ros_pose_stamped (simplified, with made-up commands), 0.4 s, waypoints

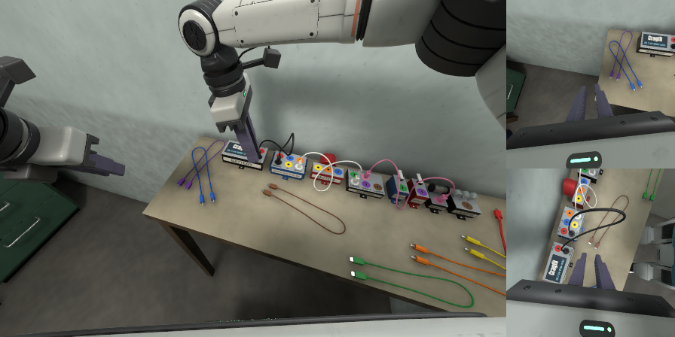R 468 -16 1017, -5 -26 -96, -99 16 0, 21. L 411 291 1036, 47 0 -88, 0 -100 -1, 21. Base. Head -2 50. Camera 147 -2 1338, 65 -3 -76, -4 -100 0
right_pose: {position: {x: 0.4677, y: -0.0164, z: 1.0172}, orientation: {x: 0.642, y: -0.755, z: 0.086, w: 0.104}}
right_gripper: {position: 0.0209}
left_pose: {position: {x: 0.4112, y: 0.2906, z: 1.0362}, orientation: {x: -0.970, y: 0.002, z: -0.244, w: 0.003}}
left_gripper: {position: 0.0208}
base: {forward: 0.0000, left: 0.0000, turn_left: 0.000}
head: {pan: -0.040, tilt: 0.869}

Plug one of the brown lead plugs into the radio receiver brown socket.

right_pose: {position: {x: 0.4678, y: -0.0173, z: 1.0174}, orientation: {x: 0.642, y: -0.755, z: 0.086, w: 0.104}}
left_pose: {position: {x: 0.4117, y: 0.2891, z: 1.0362}, orientation: {x: -0.970, y: 0.002, z: -0.244, w: 0.003}}
base: {forward: 0.0000, left: 0.0000, turn_left: -0.203}
